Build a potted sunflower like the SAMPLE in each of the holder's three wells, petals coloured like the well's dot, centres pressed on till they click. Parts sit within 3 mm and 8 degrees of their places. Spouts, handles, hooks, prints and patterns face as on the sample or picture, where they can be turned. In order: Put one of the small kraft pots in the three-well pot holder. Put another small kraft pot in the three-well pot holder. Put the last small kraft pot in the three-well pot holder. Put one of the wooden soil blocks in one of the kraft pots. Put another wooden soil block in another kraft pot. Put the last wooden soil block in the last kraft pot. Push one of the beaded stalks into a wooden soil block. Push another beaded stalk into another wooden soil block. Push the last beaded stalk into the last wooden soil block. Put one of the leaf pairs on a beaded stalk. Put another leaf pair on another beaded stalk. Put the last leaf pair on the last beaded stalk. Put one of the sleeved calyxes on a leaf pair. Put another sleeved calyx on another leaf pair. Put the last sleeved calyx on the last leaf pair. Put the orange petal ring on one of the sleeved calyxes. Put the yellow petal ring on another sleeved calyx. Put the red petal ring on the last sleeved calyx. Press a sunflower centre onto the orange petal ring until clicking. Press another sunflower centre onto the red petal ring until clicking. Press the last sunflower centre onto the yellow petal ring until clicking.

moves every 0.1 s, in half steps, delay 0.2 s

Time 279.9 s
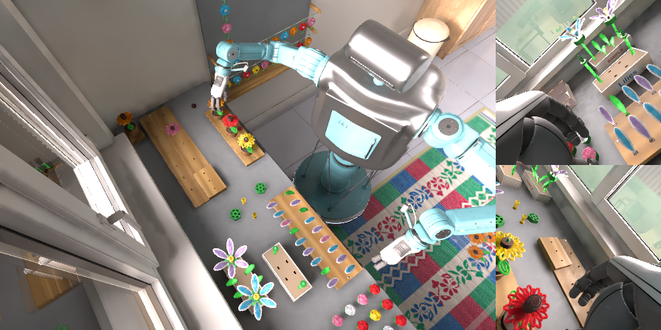C562 R449764466500600499448499415045t514517624i524577626m507577625e515746519 L590764298500600500580500560028t515475624i524432626m506432625e682713324

R425526565502522501500
R425528565502522501500
R426530563502524501500
R429536563502524501500
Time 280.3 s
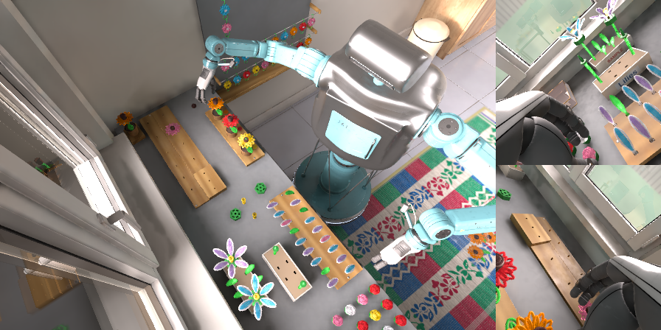C562 R433769480500600500435500424046t515516624i524577626m507577625e510744518 L590764298500600500580500560028t515475624i524432626m506432625e682713324

R432544560502522501500
R438558555502520501500
R446572549502518501500
R459584536502514501500e477504481
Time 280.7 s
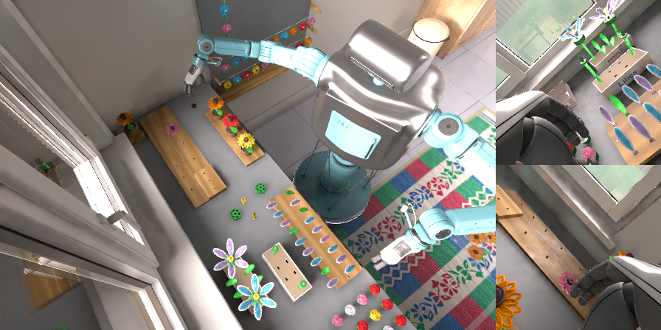C562 R418777493500600500424500435046t515516624i524577626m507577625e503743515 L590764298500600500580500560028t515475624i524432626m506432625e682713324

R474592522502512501500
R487582513502508501500
R496564505
R499540502
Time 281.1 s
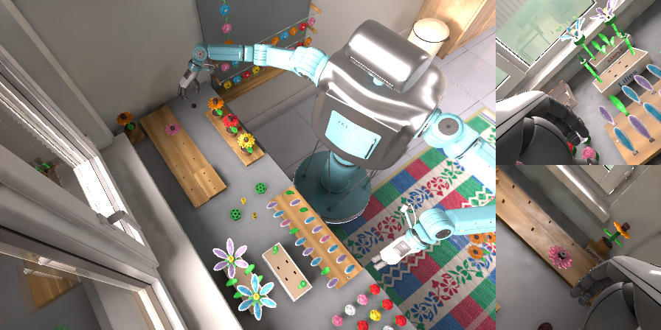C562 R411795500501600500418500443046t515516624i524577626m507577625e499745510 L590764298500600500580500560028t515475624i524432626m506432625e682713324

R500518500
hold
hold
R500502500
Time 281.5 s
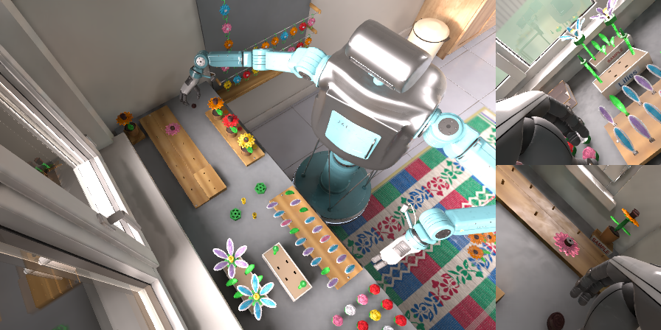C562 R410802500500600500417500444046t515516624i524577626m507577625e499746508 L590764298500600500580500560028t515475624i524432626m506432625e682713324

R500518500
R500534500
R500540500
R500536500
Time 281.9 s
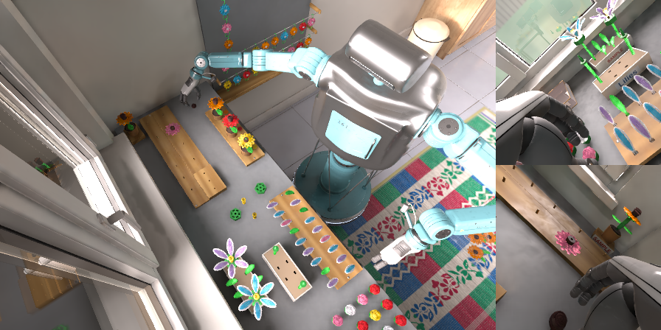C562 R410806500500600500417500444046t515516624i524577626m507577625e498748507 L590764298500600500580500560028t515475624i524432626m506432625e682713324

R500520500
hold
R500500500
hold
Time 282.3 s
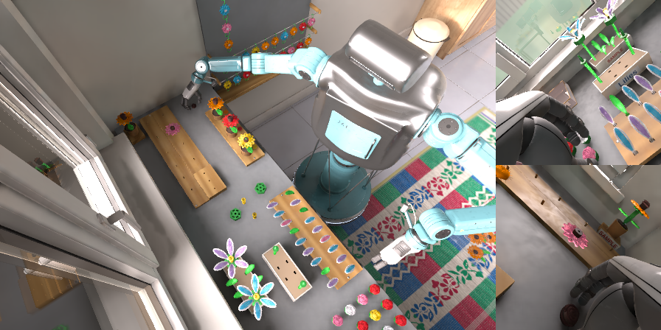C562 R411811500500600500417500444046t515516624i524577626m507577625e498749505 L590764298500600500580500560028t515475624i524432626m506432625e682713324

Rt500503500i500496500m500497500
Rt500506500i500494500m500495500
Ri500494500m500495500
Rt500504500i500494500m500495500
Rt500504500i500494500m500495500
Ri500494500m500495500
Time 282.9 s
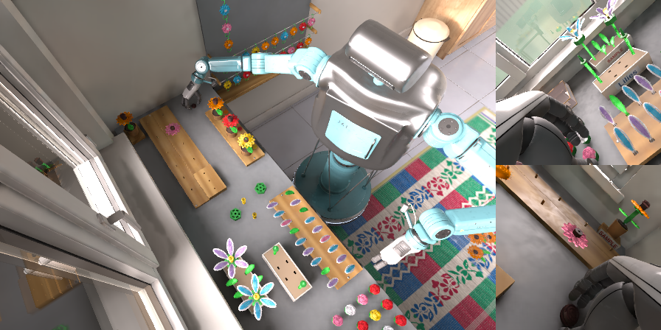C562 R411811500500600500417500444034t515522624i524570626m507571625e498749505 L590764298500600500580500560028t515475624i524432626m506432625e682713324

Rt500504500i500494500m500495500
Rt500504500i500494500m500495500
Rt500504500i500493499m500495500
Rt500499500i500498499m500495500
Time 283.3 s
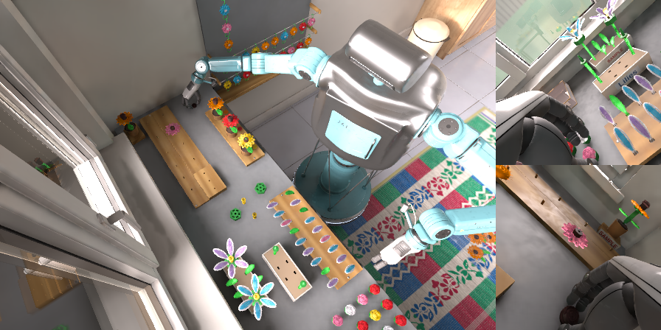C562 R411811500500600500417500444023t515526624i524563626m507565625e498749505 L590764298500600500580500560028t515475624i524432626m506432625e682713324

Rm500498500
Rt500506499i499497499
Rt500509498i499496499m500500499
Rt500506499i499497500
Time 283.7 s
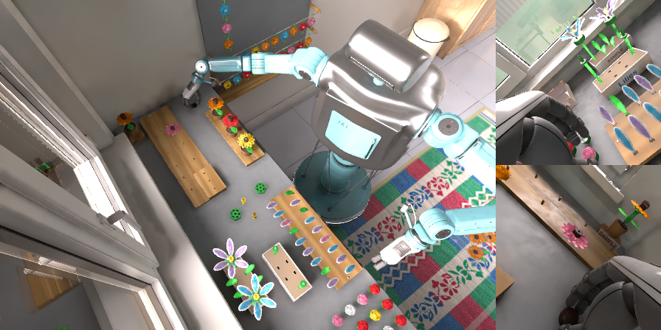C562 R410810500500600500417500444022t515525624i524561625m507562626e498749505 L590764298500600500580500560028t515475624i524432626m506432625e682713324

R500498500
R500482500t501505499i499496499m500498499
R498460499t501506499
R498432499500494500500
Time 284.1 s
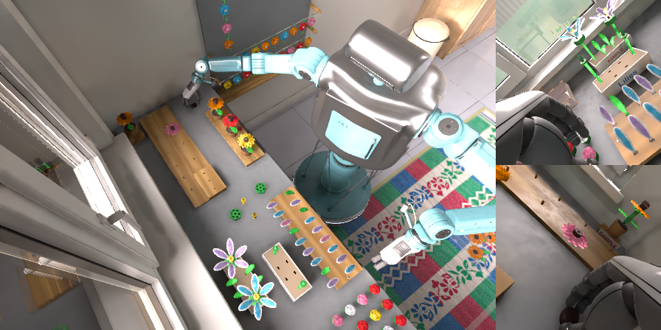C562 R411809500500600500417500444021t515526624i524561626m507563625e498749506 L590764298500600500580500560028t515475624i524432626m506432625e682713324

R501412498500486500500
R506398492500480500500i500496499m500497499
R511394483500476500500t501507499
R528402466498472499500i499495498
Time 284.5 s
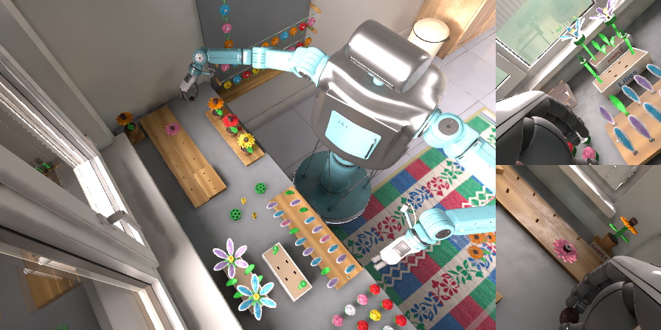C562 R411792500500600500422500437020t515526624i524561626m507563625e498743511 L590764298500600500580500560028t515475624i524432626m506432625e682713324

R544416448498470499500t501508498
R558438434501468498500
R566456424501464498500e520502514
R569472417498464499500e521506512
